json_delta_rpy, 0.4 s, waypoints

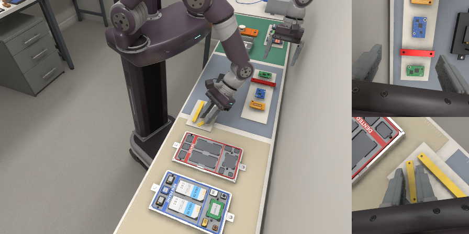R 398 -133 886, -15 -55 -82, -98 19 5, 21. L 456 220 1012, 9 -24 -97, -95 -31 -2, 94. Camera 756 -625 1550, -49 46 -74, 69 73 0

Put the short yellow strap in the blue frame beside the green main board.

{"right": {"position": {"x": 0.0, "y": 0.0, "z": -4.5}, "rotation": {"roll": 0.1, "pitch": -0.1, "yaw": 0.0}}, "left": {"position": {"x": -0.2, "y": 0.1, "z": 0.0}}}
